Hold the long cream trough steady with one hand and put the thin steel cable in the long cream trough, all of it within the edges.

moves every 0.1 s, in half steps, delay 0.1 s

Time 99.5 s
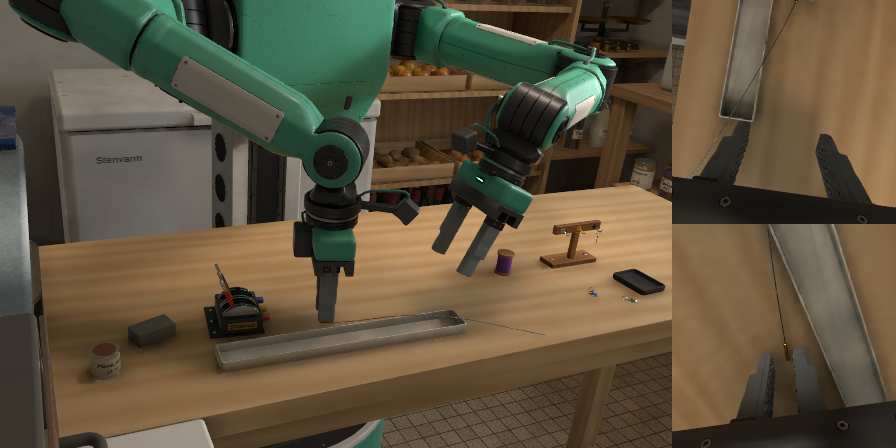C524 R505617445500600500512500401018e422525465 L547605462461591485464500593059e611557553

R500510500500502500500
R499508502
R499508502
R499508502
R501498503
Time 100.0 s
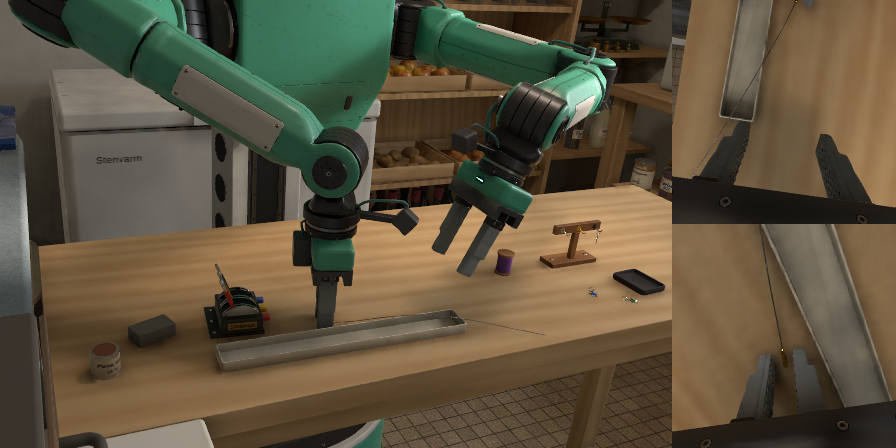C524 R505620444500600500511500401017e422526465 L547605462461591485464500593059e611557553

hold
hold
R499498502
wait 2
R499498502500500500483
hold
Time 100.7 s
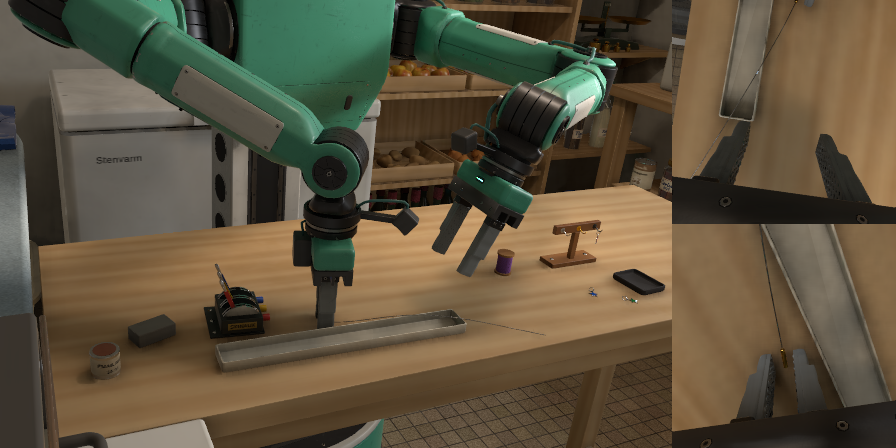C524 R505620444500600500511500401018e422526465 L547605462461591485464500593059e611557553

hold
hold
hold
hold
R501484503
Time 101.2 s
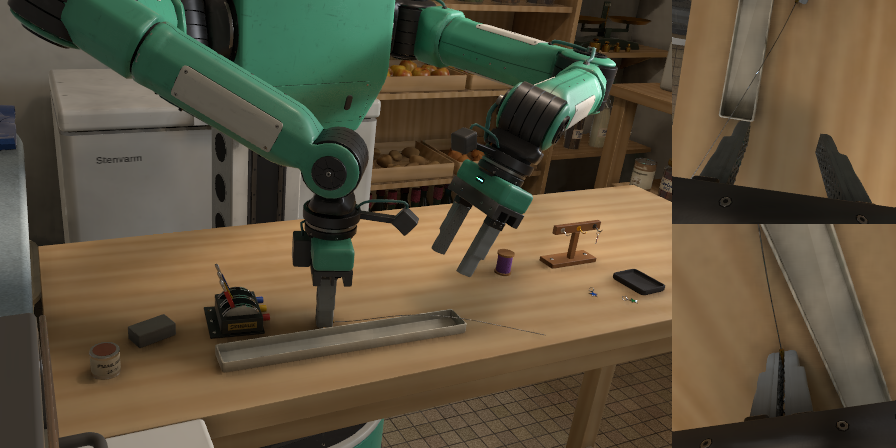C524 R505620444500600500511500401003e422526465 L547605462461591485464500593059e611557553

R499466502
R498446504
R495430504
R492412503
R488400501e481460515
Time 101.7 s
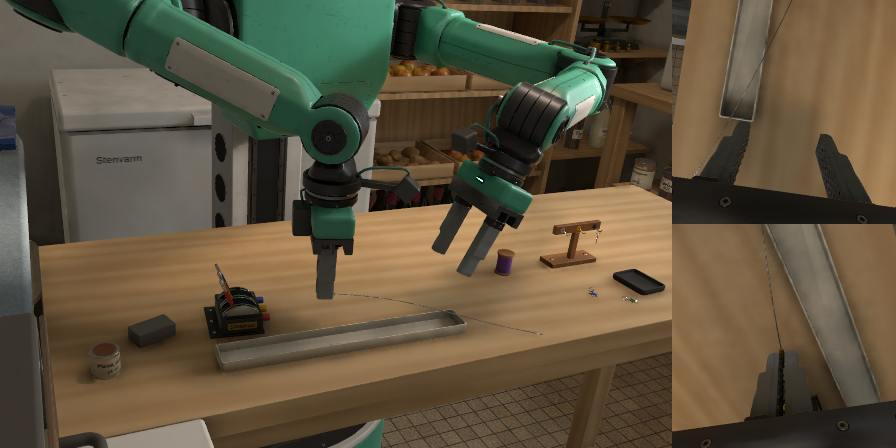C524 R504607445500600500511500401003e419522466 L547605462461591485464500593059e611557553

R483396502e479456519
R479398502e475462518
R479412502e478470516
R481432502
R483448498499498502500
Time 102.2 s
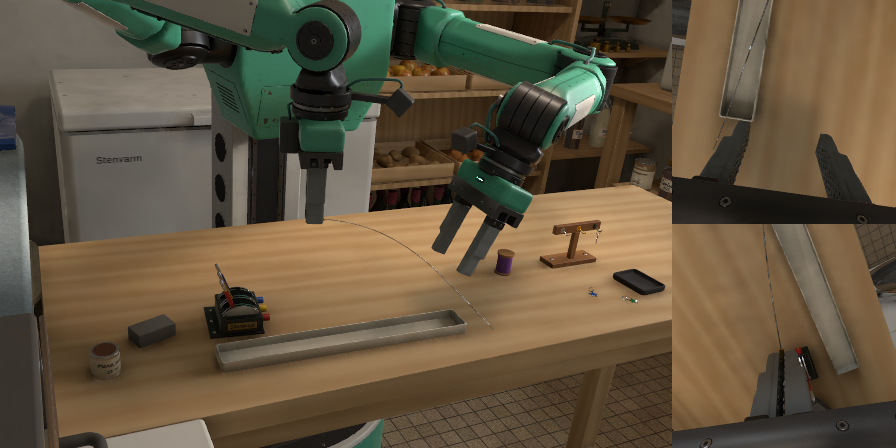C524 R499582445500600500511500401003e412511471 L547605462461591485464500593059e611557553

R486458493499496502500
R489462487500492500500
R489466483500490500500
R487466477500486500500
R487468473500484500500
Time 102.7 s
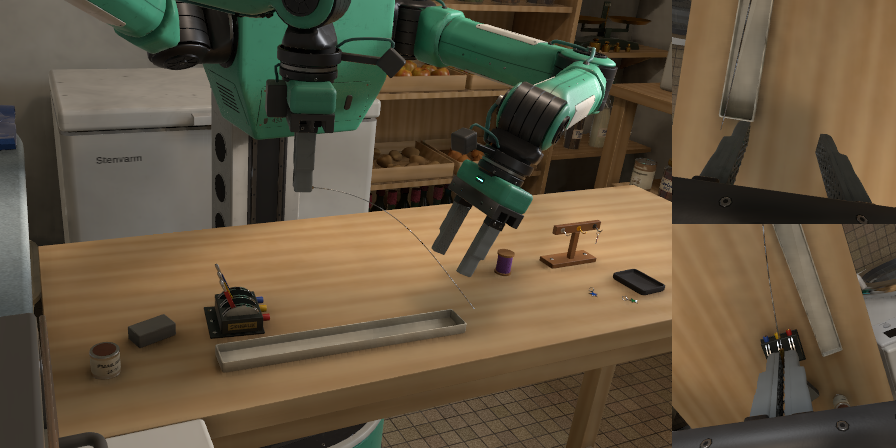C524 R495571440500600500519500402003e408509473 L547605462461591485464500593059e610557553

R490470468498482499500
R492474462497480501500
R493480465499480502500
R496486469500482500500 L499500497
R498492474498484499500 L494508468
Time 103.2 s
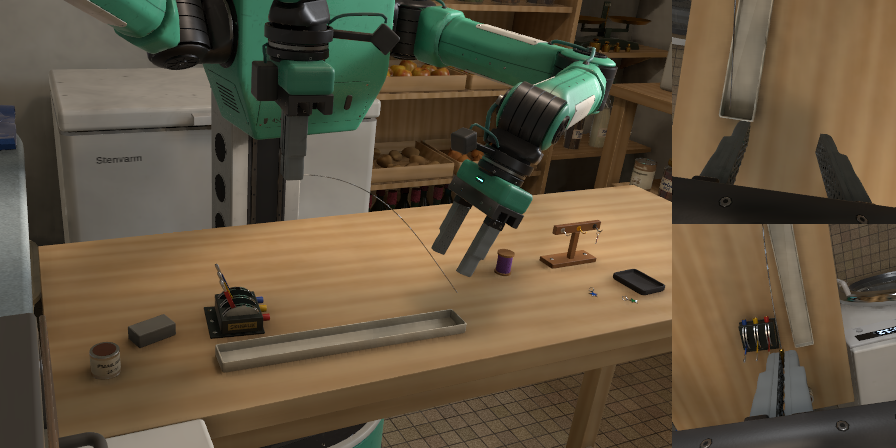C524 R493566431500600500534500406003e409509473 L547605462461591485464500593059e611557553

R499498479498488499500 L488518440
R498500486500492500500e515498497 L487536435
R500498491500494500500 L489546447
R503496499 L496532473
R503496504499498502500 L501510494
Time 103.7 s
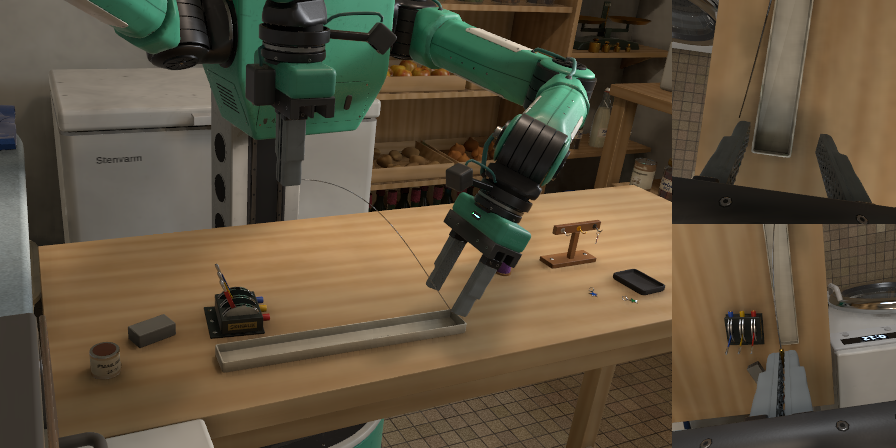C524 R492565426500600500542500409003e411509472 L544614448461591485464500593059e599560544

hold
hold
hold
hold
hold
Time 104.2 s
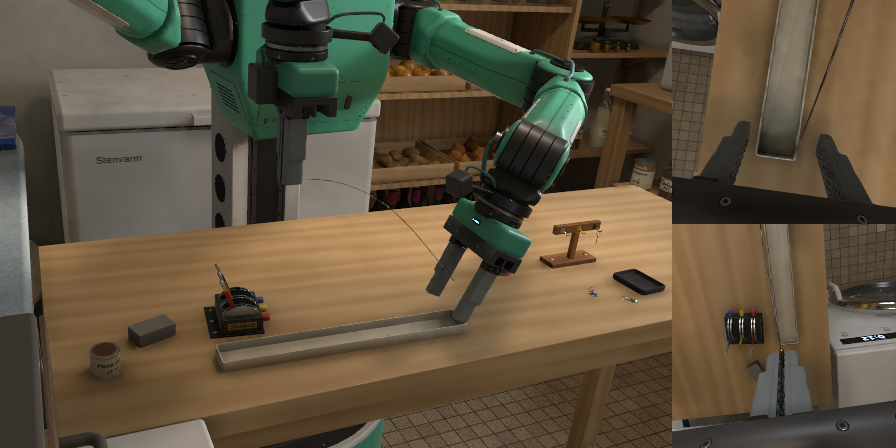C524 R493565426499600500543500410003e411509472 L545614447461591485464500593059e598561543

L506500501499500502500
L512504499
R501498503 L511514501
L505522503500498500500
L501522503
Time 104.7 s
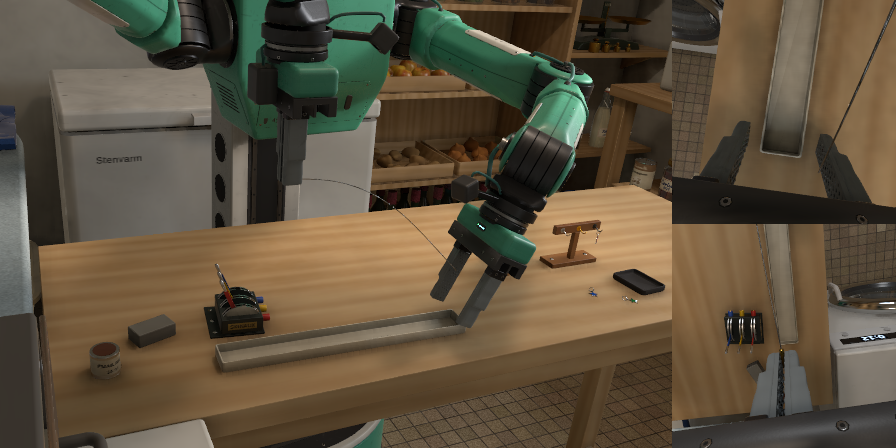C524 R493565426499600500543500410003e411509472 L546616447460590484464500593059e598562543

L501514503
hold
hold
L501496503500500500474
hold
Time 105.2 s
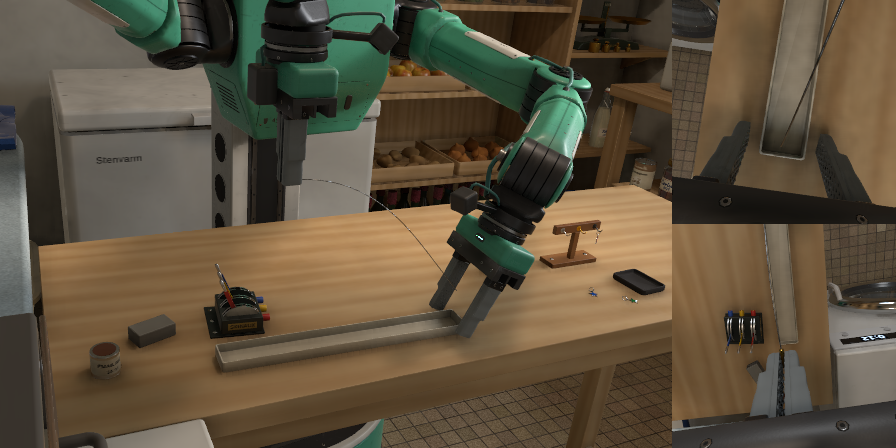C524 R493565426499600500543500410003e411509472 L546619447461591484463500593059e598564544

hold
hold
hold
L499498502499500502493
L499498502499500502504
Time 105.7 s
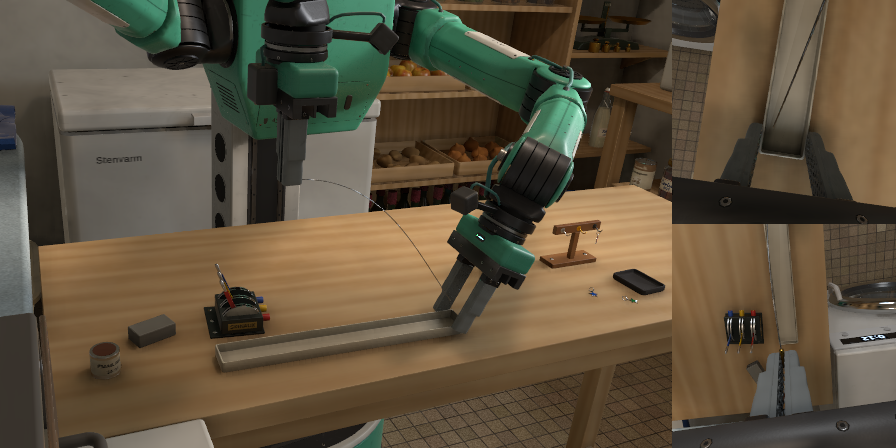C524 R493565426499600500543500410003e411509472 L546619447460590484463500593039e598564544

L500498504
hold
hold
hold
hold
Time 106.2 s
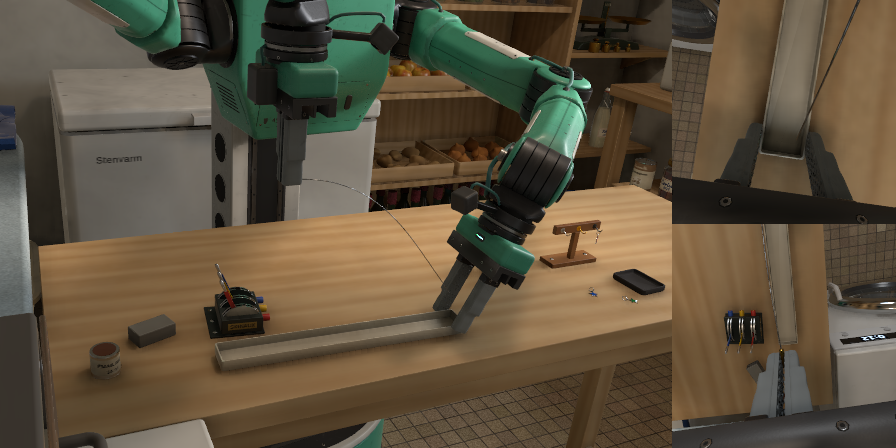C524 R493565426499600500543500410003e411509472 L546619447460590484463500593039e598564544

hold
hold
L503498504
hold
hold
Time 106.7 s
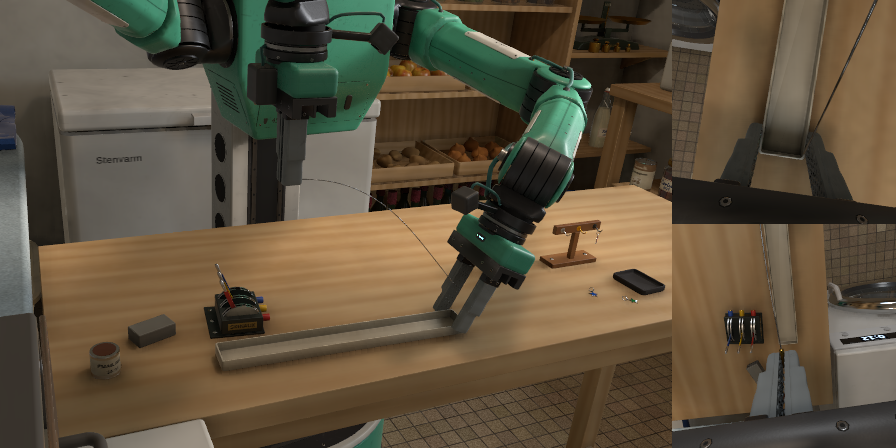C524 R493565426499600500543500410003e411509472 L547619447460590484463500593039e598564544

hold
hold
hold
hold
hold
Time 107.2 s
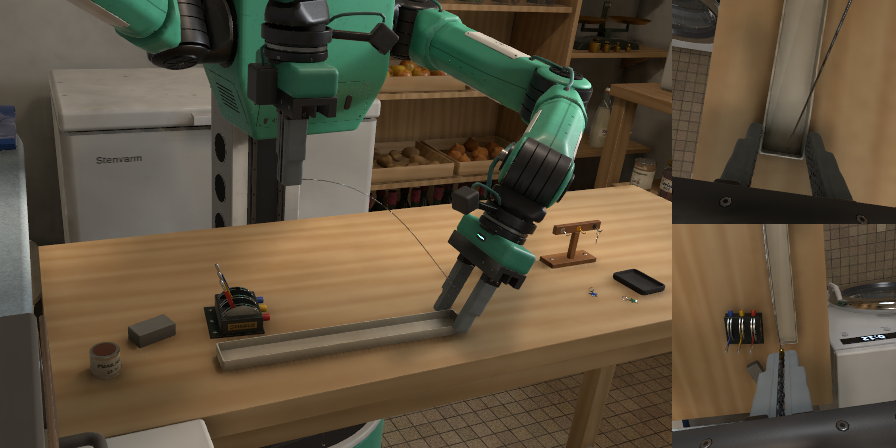C524 R493565426499600500543500410003e411509472 L547619447460590484463500593039e598564544

hold
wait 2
R497498501
R496498500
R495498502
R495498502500502500500
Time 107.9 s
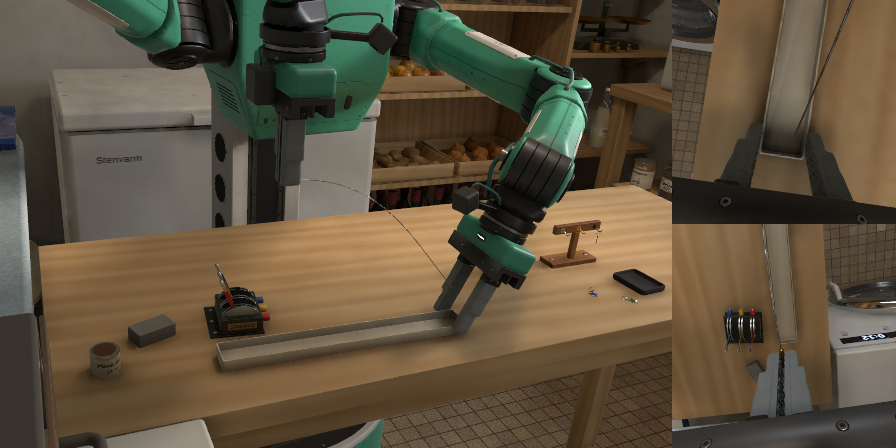C524 R492565426499600500543500410003e411509472 L547619447460590484463500593039e598564544

R494502499
R494508499
R497518501
R499526502
R496540503
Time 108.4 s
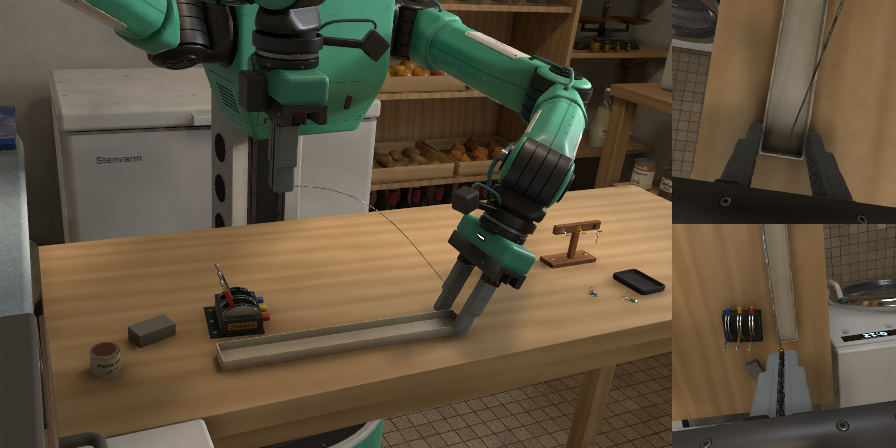C524 R491568425500600500542500409003e410511472 L547619447460590484463500593039e598564544

R491554500
R478572495498502499500
R467584490499504497500e481536493
R464590491
R468588492500502500500
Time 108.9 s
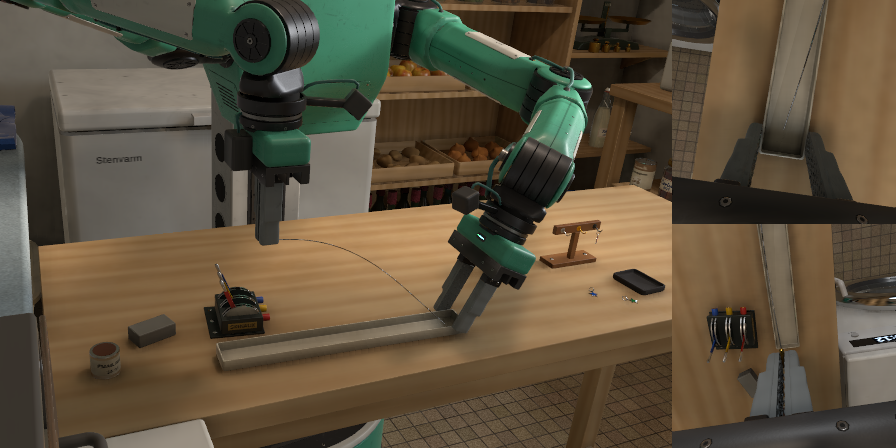C524 R486585423500600500541500409003e406518471 L547619447460590484463500593039e598564544

R476588494500502500500
R482586495
R488576498e507530490
R491562500
R496546503
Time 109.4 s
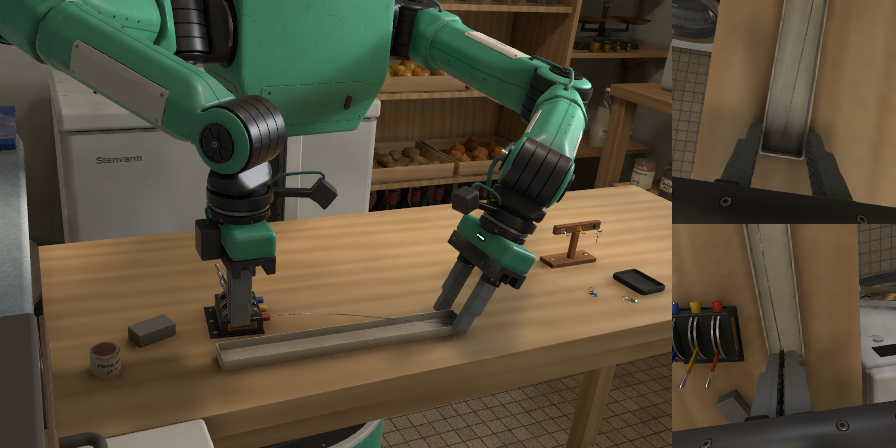C524 R480608421500600500540500408003e403527469 L547619447460590484463500593039e598564544

R496534503
R499522502
R499514502
R501508503
R501504503
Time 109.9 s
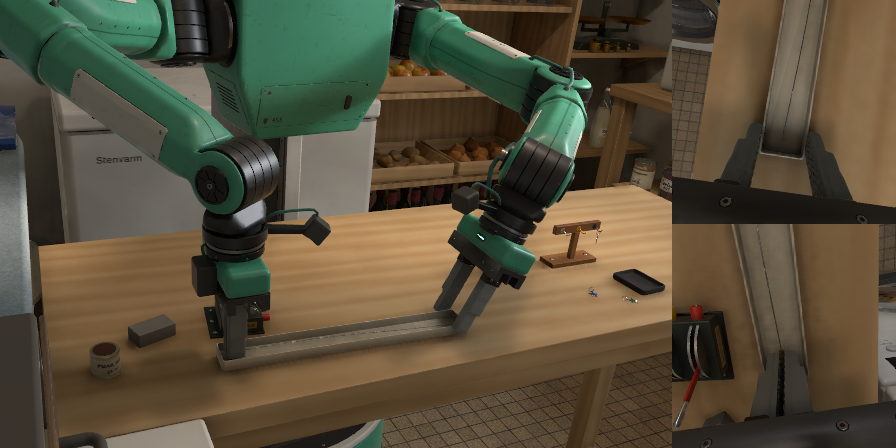C524 R479617421500600500540500408003e404531468 L547619447460590484463500593039e598564544

hold
R501498503
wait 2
R501498503500500500510
R501498503500500500506
hold
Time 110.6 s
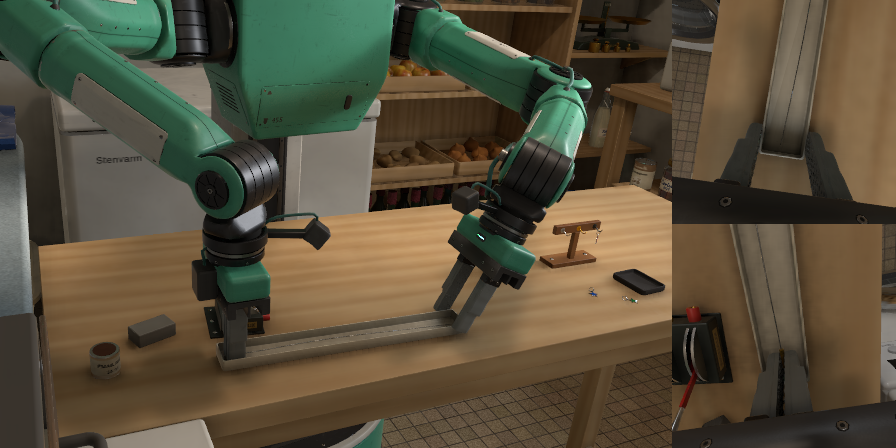C524 R479619421500600500540500408013e404532467 L547619447460590484463500593039e598564544

hold
hold
hold
hold
hold
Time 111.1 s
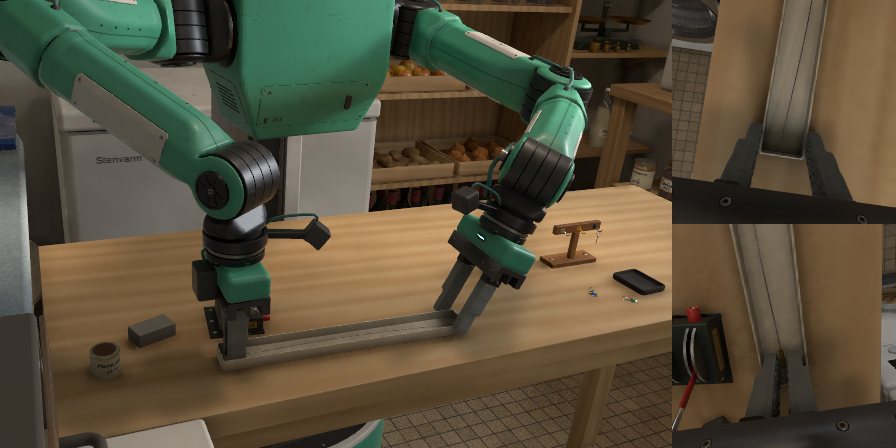C524 R479619421500600500540500408008e404532467 L547619447460590484463500593039e598564544

R501494503
R501486503
R501474503 L499498502500500500521
R501462503
R499448502
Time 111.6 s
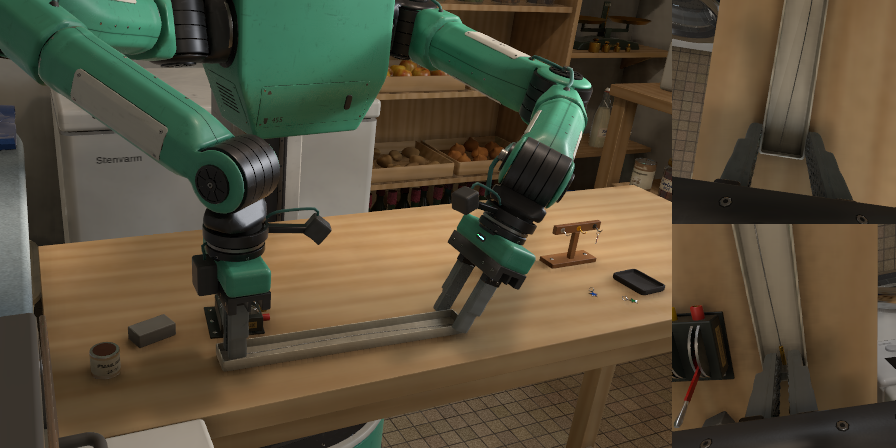C524 R479616421501600500540500408008e404531468 L547619447460590485463500593040e598564544

R501432503e499472506
R500422504 L500490504
R501416503 L502478505
R502422501500500500532 L505458507
R502432501 L507438513
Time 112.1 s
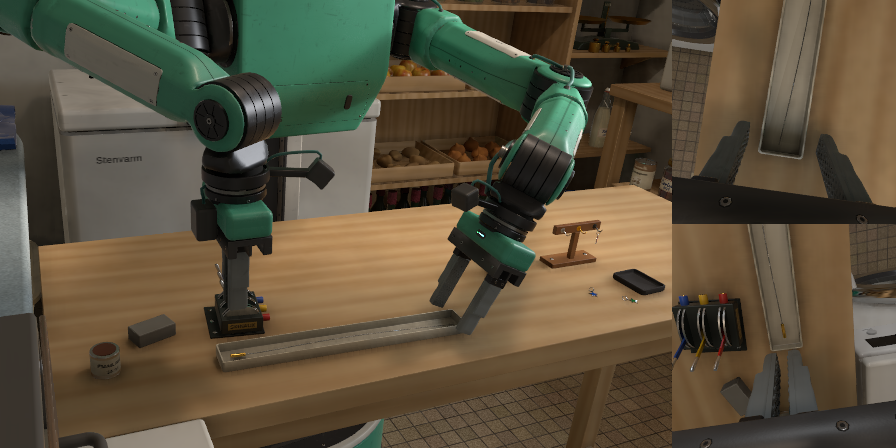C524 R479599421501600500540500408008e401524470 L547617447460590484463500593060e598563544

R501444503500500500540 L511422522500500500520
R501454503499500502540 L518412530
R500468504499500502540e511484501 L524414537500500500540
R501476503500500500530 L525424540
R501486503 L520444535
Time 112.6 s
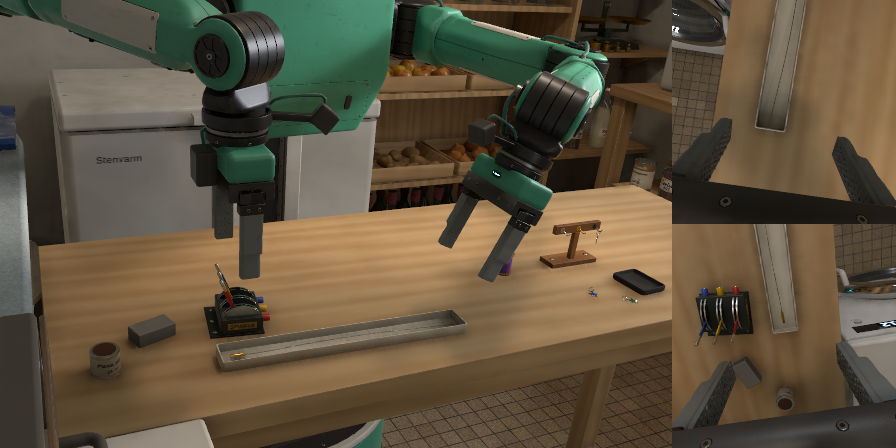C524 R479584421500600500540500408109e401518472 L551596454460590484463500593109e608552550

L513466523
L507482513
hold
hold
hold
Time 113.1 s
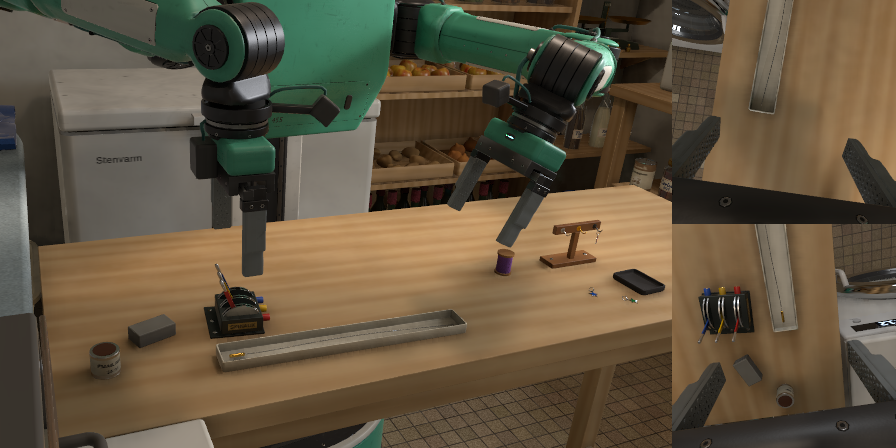C524 R479584421501600500540500408110e401518472 L553589458460590484463500593110e610550552

hold
hold
R501496503
hold
hold
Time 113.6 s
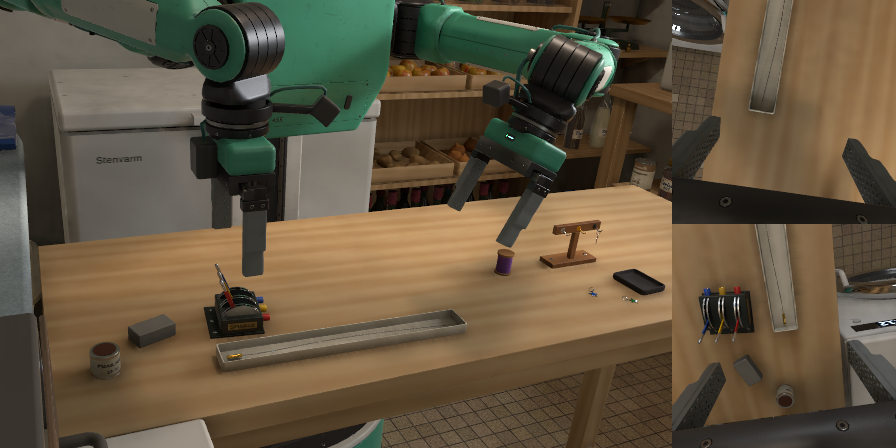C524 R479583421500600500540500408110e401518472 L553589458460590484463500593110e610550552

hold
hold
hold
hold
hold
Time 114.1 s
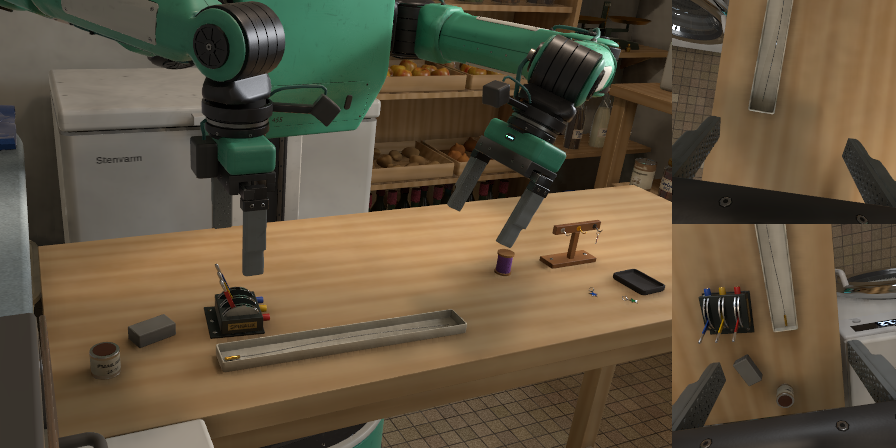C524 R479583421500600500540500408110e401518472 L553589458460590484463500593110e610550552

hold
hold
hold
hold
hold
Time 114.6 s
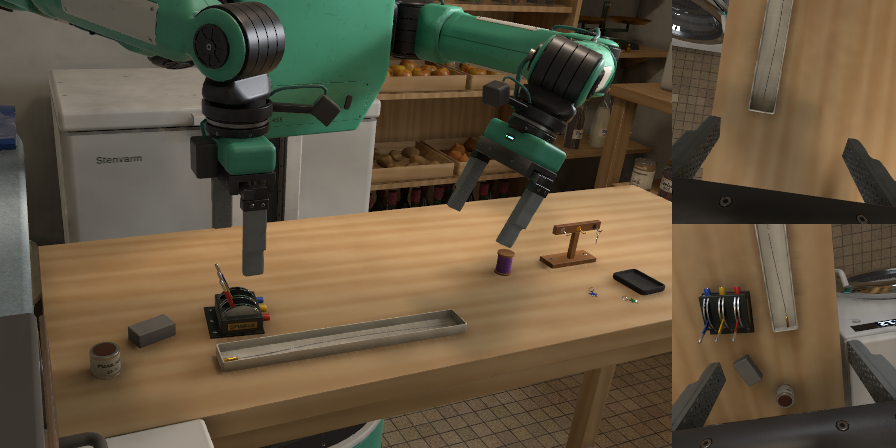C524 R479583421500600500540500408110e401518472 L553589458460590484463500593110e610550552

hold
hold
hold
hold
hold
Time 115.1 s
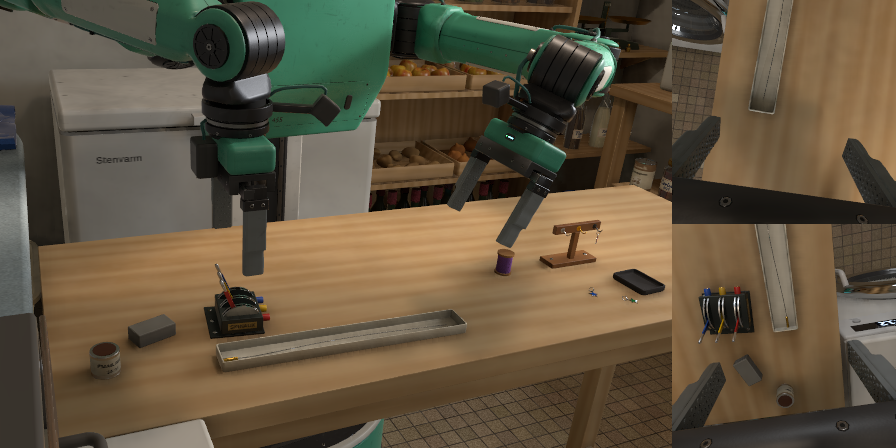C524 R479583421500600500540500408110e401518472 L553589458460590484463500593110e610550552

hold
hold
hold
hold
hold
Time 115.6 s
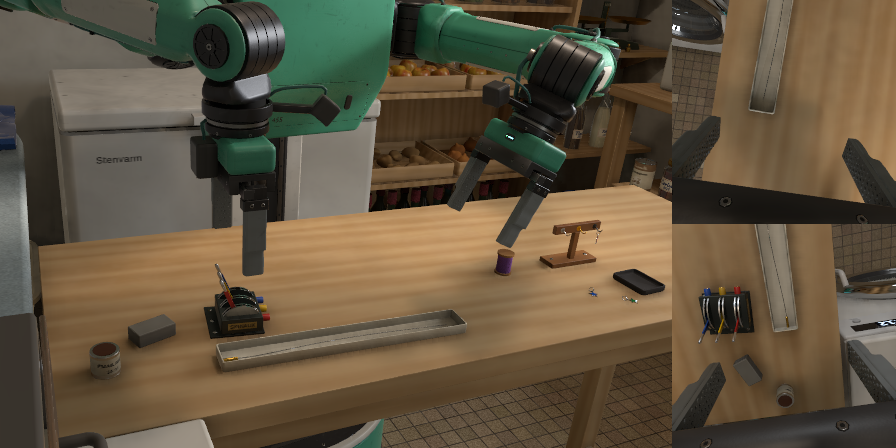C524 R479583421500600500540500408110e401518472 L553589458460590484463500593110e610550552

done
